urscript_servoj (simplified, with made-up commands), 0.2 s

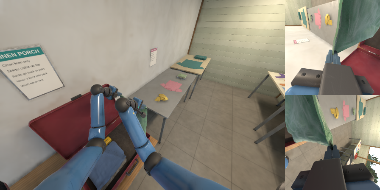R joints -40 38 100 -53 -111 -45, 596 -3 545, 61 -46 -65, 51 -39 76, 6. L joints 7 40 93 28 -90 -127, 744 192 539, 66 -39 -64, -45 48 -75, 4. Torso joints 840. Base. Head 0 38. Camera 119 1 1019, 79 0 -62, 0 -100 0
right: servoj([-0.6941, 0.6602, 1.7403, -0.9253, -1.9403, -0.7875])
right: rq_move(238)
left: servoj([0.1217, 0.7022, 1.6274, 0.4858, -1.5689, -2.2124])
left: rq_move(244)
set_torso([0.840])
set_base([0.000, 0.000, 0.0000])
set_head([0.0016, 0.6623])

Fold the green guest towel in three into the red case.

right: servoj([-0.6812, 0.6334, 1.7270, -0.8981, -1.9157, -0.7553])
left: servoj([0.1123, 0.6875, 1.5959, 0.4738, -1.5355, -2.2282])
left: rq_move(250)
set_head([-0.0007, 0.6622])
